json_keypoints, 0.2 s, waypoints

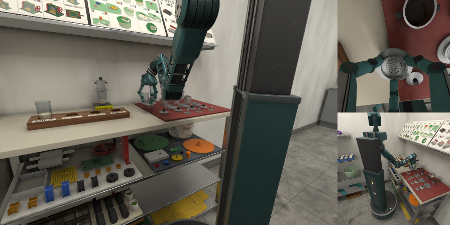R 360 -389 76, 0 0 -100, -100 -10 0, 52, tips 0 -34 152, 30 17 152, -30 17 152. Base. Camera 34 527 266, 21 -94 -26, -97 -22 3
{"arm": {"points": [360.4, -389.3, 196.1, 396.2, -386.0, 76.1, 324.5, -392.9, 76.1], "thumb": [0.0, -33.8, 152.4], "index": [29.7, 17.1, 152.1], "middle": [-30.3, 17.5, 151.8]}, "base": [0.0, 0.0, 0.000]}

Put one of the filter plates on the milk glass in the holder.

{"arm": {"points": [389.0, -363.3, 208.2, 417.3, -360.3, 88.2, 360.5, -366.5, 88.2], "thumb": [0.0, -22.0, 148.7], "index": [15.4, 8.6, 146.7], "middle": [-17.3, 10.0, 147.2]}}
